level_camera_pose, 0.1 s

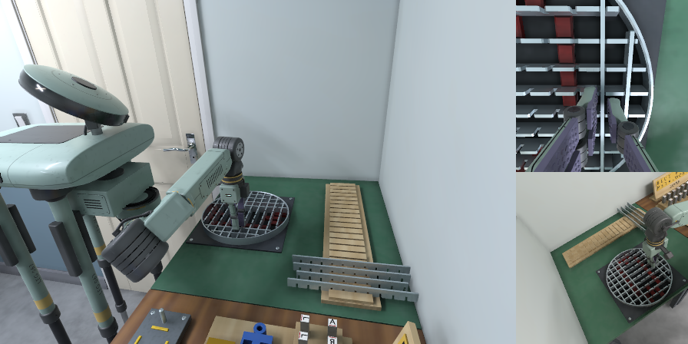R -102 517 768, 0 100 -1, -23 -1 -97, 12. Base. Camera 1444, -3 41 91, 100 7 0
R474629442500600499477499403012 B500500500

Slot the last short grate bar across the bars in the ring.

R475628442500600499477499403012
